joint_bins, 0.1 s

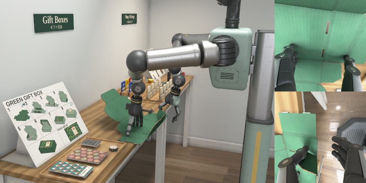R joints 90 32 -123 130 -65 -35 -1, 379 -156 804, 25 -1 -97, -96 -9 -25, 64, tips 0 -41 145, 23 40 146, 0 40 147, -23 40 146. L joints 84 24 -108 97 -67 -14 73, 510 87 798, 12 -2 -99, 0 100 -2, 126, tips 0 76 145, 23 -75 146, 0 -74 147, -23 -74 146. Torso joints 735. Base. Camera -15 1545 1408, 32 -91 -25, -94 -33 2

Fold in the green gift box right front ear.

133 123 133 121 127 148 135 94 128 134 127 128 125 127 128 125 128 128 125 128 129 128 128 129 127 128 129 237 128 128 128 128 129 128 128 128 128 128 128 128 127 128 128 128
